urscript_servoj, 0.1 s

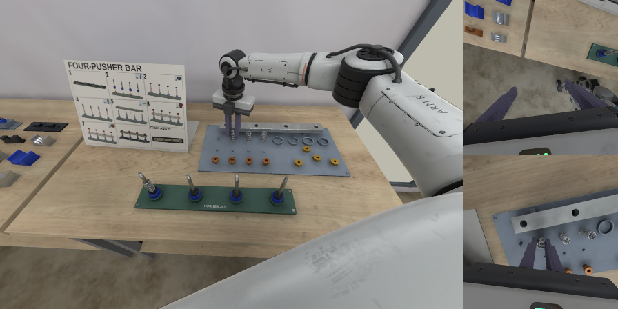R joints 91 25 -101 61 -84 81 -102, 591 -195 33, 0 0 -100, -67 -74 0, 21. L joints -12 118 22 97 118 -94 17, 392 442 257, 0 0 -100, 0 -100 0, 128. Torso joints 382. Base. Head -20 50. Camera 142 -26 479, 60 -22 -77, -34 -94 0
servoj([1.5847, 0.4314, -1.7705, 1.0684, -1.4650, 1.4083, -1.7755]) # right
rq_move(213) # right
servoj([-0.2155, 2.0598, 0.3917, 1.6935, 2.0635, -1.6451, 0.2908]) # left
rq_move(0) # left
set_torso([0.382])
set_base([0.000, 0.000, 0.0000])
set_head([-0.3494, 0.8714])

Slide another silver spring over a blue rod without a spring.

servoj([1.6059, 0.4361, -1.7631, 1.0774, -1.4578, 1.4309, -1.7723]) # right
rq_move(255) # right
servoj([-0.2137, 2.0586, 0.3910, 1.6946, 2.0628, -1.6458, 0.2911]) # left
set_base([0.000, 0.000, 0.0002])
set_head([-0.3474, 0.8711])
